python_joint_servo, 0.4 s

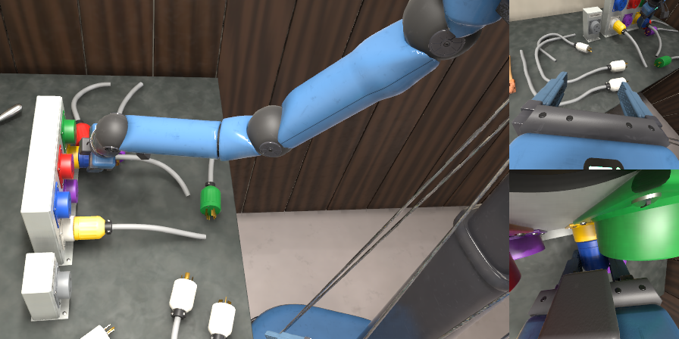R joints 27 27 53 -23 -60 -10, 566 -545 872, 17 -46 -87, -19 -88 43, 49. L joints -8 -30 121 45 -47 120, 386 55 990, 61 -62 -50, -74 -67 -7, 94. Torso joints 802. Base. Camera 635 278 1909, -33 -53 -78, -93 34 16
right.servo_j([0.469, 0.470, 0.923, -0.396, -1.042, -0.172])
right.gripper.move(0.049)
left.servo_j([-0.139, -0.515, 2.109, 0.793, -0.828, 2.093])
left.gripper.move(0.094)
torso.move(0.802)
base.move(0.000, 0.000, 0.000)

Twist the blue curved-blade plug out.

right.servo_j([0.374, 0.484, 0.788, -0.775, -0.981, 0.092])
right.gripper.move(0.039)
left.servo_j([-0.141, -0.514, 2.109, 0.792, -0.827, 2.095])
